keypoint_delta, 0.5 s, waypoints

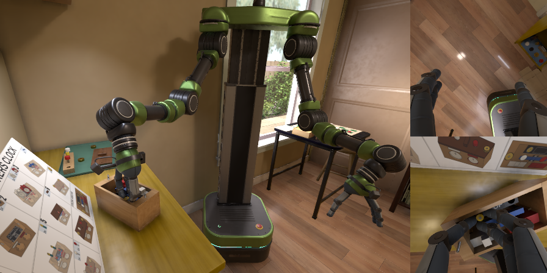R -206 359 461, -9 100 3, -67 -8 74, 6, tips 0 -12 145, 12 20 146, -12 3 144. L 548 492 554, -5 97 -22, -97 0 24, 126, tips 0 75 145, 12 -74 147, -12 -74 147. Base. Camera 1258, 1 34 94, 100 -3 0

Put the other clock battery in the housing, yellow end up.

R497464511508500470485500503t500489501i500501500m500518502 L500500500500500500500500500 B500500500
